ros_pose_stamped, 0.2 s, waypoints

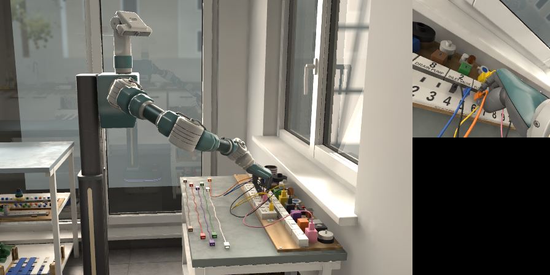R 612 -178 865, 9 6 -99, 98 -18 8, 2, tips 10 34 124, 16 58 126, 7 45 62, -10 43 56, -22 42 51. Base. Camera 187 -1806 1434, 11 97 -20, 99 -11 1
pose: {position: {x: 0.6116, y: -0.1784, z: 0.8650}, orientation: {x: 0.767, y: 0.640, z: 0.053, w: 0.006}}
gripper: {position: 0.0025}
thumb: {thumb_x: 0.0100, thumb_y: 0.0343, thumb_z: 0.1240}
index: {index_x: 0.0162, index_y: 0.0582, index_z: 0.1259}
middle: {middle_x: 0.0068, middle_y: 0.0453, middle_z: 0.0624}
ring: {ring_x: -0.0104, ring_y: 0.0429, ring_z: 0.0556}
little: {little_x: -0.0220, little_y: 0.0418, little_z: 0.0508}
base: {forward: 0.0000, left: 0.0000, turn_left: 0.000}

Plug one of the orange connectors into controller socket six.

pose: {position: {x: 0.6085, y: -0.1800, z: 0.8486}, orientation: {x: 0.767, y: 0.640, z: 0.047, w: 0.004}}
gripper: {position: 0.0000}
thumb: {thumb_x: 0.0196, thumb_y: 0.0707, thumb_z: 0.1063}
index: {index_x: 0.0233, index_y: 0.0222, index_z: 0.1060}
middle: {middle_x: 0.0068, middle_y: 0.0445, middle_z: 0.0626}
ring: {ring_x: -0.0102, ring_y: 0.0425, ring_z: 0.0558}
little: {little_x: -0.0210, little_y: 0.0403, little_z: 0.0523}
base: {forward: 0.0000, left: 0.0001, turn_left: 0.000}
